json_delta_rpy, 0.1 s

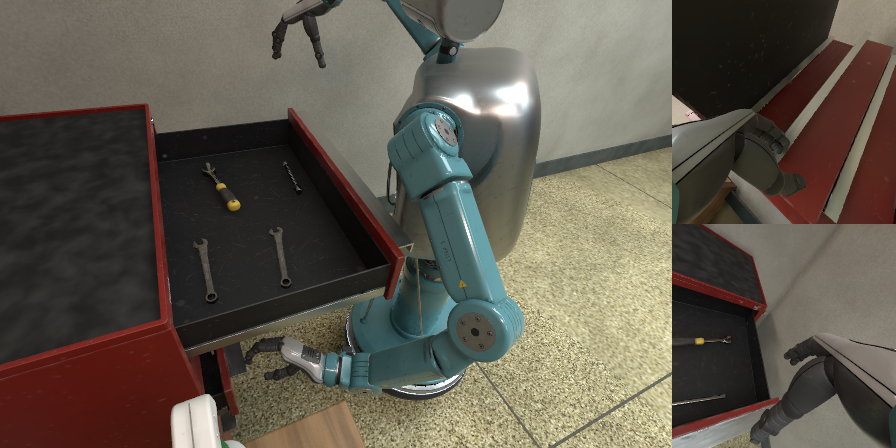R 454 20 540, 0 0 -100, 100 0 0, 96, tips 15 -12 123, 21 106 124, 4 106 125. L 299 513 74, 73 37 -57, -63 5 -77, 46, tips 15 -16 125, 21 -78 125, 4 -77 125. Camera 73 798 797, 23 -71 -66, -93 -37 7

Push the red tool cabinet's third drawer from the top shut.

{"left": {"position": {"x": 6.7, "y": 7.1, "z": 0.4}, "rotation": {"roll": -0.6, "pitch": 0.8, "yaw": -0.1}, "grip": 0.50}}
